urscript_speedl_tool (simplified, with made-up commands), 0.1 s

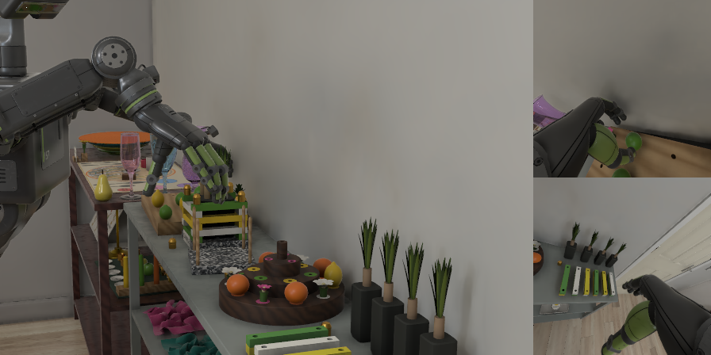R -124 261 1206, 0 100 0, 97 0 -24, 96, tips 15 -12 123, 21 106 124, 4 106 125, -13 107 122, -28 104 102. L -136 477 2415, 22 97 8, -55 19 -82, 50, tips 15 -14 124, 24 -79 125, 6 -79 125, -10 -40 66, -21 -39 60. Base. Camera 580, 0 19 98, 100 -1 0

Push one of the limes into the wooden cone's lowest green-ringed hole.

right: speedl(in_tool([0.000, 0.000, 0.000, 0.00, 0.00, 0.00]), a=5)
right: rq_move(0)
right: set_thumb([0.000, 0.000, 0.000])
right: set_index([0.000, 0.000, 0.000])
right: set_middle([0.000, 0.000, 0.000])
right: set_ring([0.000, 0.000, 0.000])
right: set_little([0.000, 0.000, 0.000])
left: speedl(in_tool([0.000, 0.000, 0.000, 0.00, 0.00, 0.00]), a=5)
left: rq_move(132)
left: set_thumb([-0.002, -0.036, 0.000])
left: set_index([-0.005, 0.030, 0.000])
left: set_middle([0.000, 0.029, 0.000])
left: set_ring([0.000, 0.000, 0.000])
left: set_little([0.000, 0.000, 0.000])
set_base([0.000, 0.000, 0.00])
